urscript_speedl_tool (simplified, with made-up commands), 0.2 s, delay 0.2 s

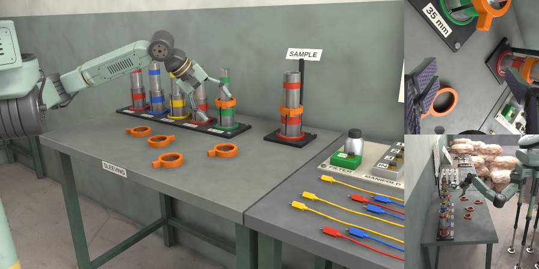R 25 300 1094, 59 78 22, 78 -62 13, 87. Base. Camera 412, -2 34 94, 100 5 0

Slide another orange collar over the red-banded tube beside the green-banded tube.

speedl(in_tool([-0.100, -0.090, 0.045, 0.11, -0.23, -1.91]), a=5)
rq_move(69)
set_base([0.000, 0.000, 0.00])
